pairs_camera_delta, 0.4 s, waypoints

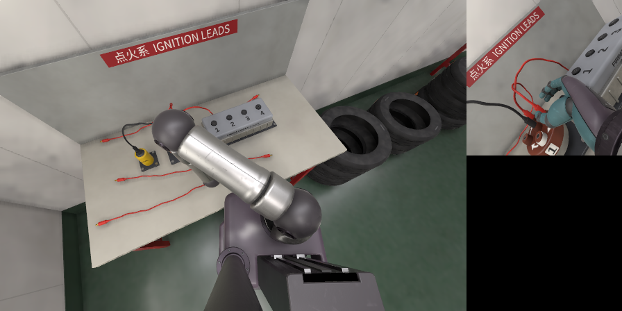R -211 -91 811, -86 -42 29, 50 -81 31, 30, tips 15 24 125, 24 69 125, 6 69 125, -10 40 63, -22 39 56. Base. Camera 836, 0 -43 -90

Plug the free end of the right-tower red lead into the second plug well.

position x=+44 y=-4 z=-67 rotation rx=-9.6 ry=+9.4 rz=-3.9 grip=-1 thumb thumb_x=+0 thumb_y=+0 thumb_z=+0 index index_x=+0 index_y=+0 index_z=+0 middle middle_x=+0 middle_y=+0 middle_z=+0 ring ring_x=+0 ring_y=+0 ring_z=+3 little little_x=+1 little_y=+0 little_z=+2 | base forward=+0 left=+0 turn_left=+0.0
